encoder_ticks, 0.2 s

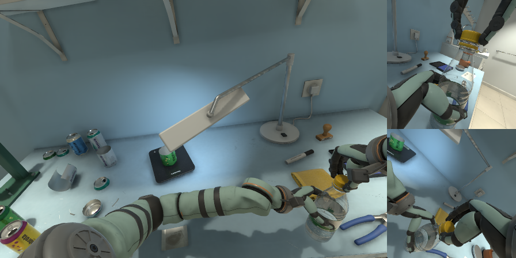R joints 96 37 -65 96 90 -82 67, 543 48 217, 0 -1 -100, 79 62 0, 24, tips 12 18 104, 18 53 105, 4 55 105. L joints 36 38 -36 110 41 -44 100, 542 36 95, 12 -86 -49, -99 -14 0, 54, tips 12 -7 105, 17 -75 107, 3 -71 106. Torso joints 190. Camera 163 65 567, 54 63 -56, 69 -71 -14
3138,2465,1306,3135,3067,1114,2814,24,12,18,104,18,53,105,4,55,105,2462,2479,1643,3298,2520,1543,3184,54,12,-7,105,17,-75,107,3,-71,106,190

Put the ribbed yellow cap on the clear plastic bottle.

3202,2438,1234,3140,3050,996,3152,9,14,29,102,17,47,104,4,50,103,2462,2479,1644,3299,2520,1542,3185,39,12,-15,105,17,-75,107,3,-62,105,190
